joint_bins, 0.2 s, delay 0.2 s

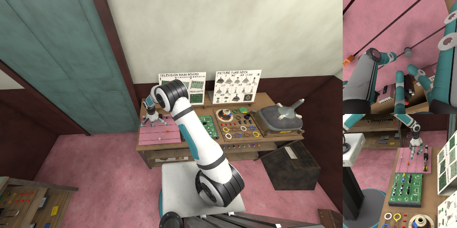R joints -30 54 87 0 39 30, 574 292 66, 0 -1 -100, 100 -1 0, 31, tips 0 -24 147, 111 -36 131, 14 19 146, -14 19 146, -113 -36 129. Torso joints 671. Base. Camera 17 183 909, 61 -5 -79, -8 -100 0

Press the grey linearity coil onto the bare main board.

127 129 126 128 128 129 50 128 128 128 128 128 128 128 128 128 128 128 128 128 128 128 128 128 128 128
